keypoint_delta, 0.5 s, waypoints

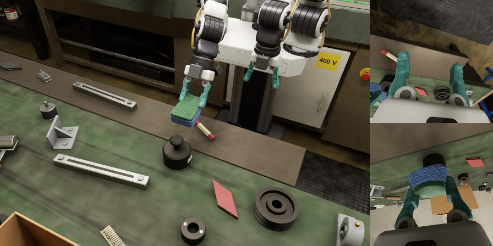R 20 487 659, -25 84 -48, 90 1 -44, 42. L 223 471 735, 0 100 0, 89 0 -46, 72. Camera 630, 0 65 76, 100 0 0

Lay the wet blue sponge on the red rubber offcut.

R503503432545497459549496503 L499500500
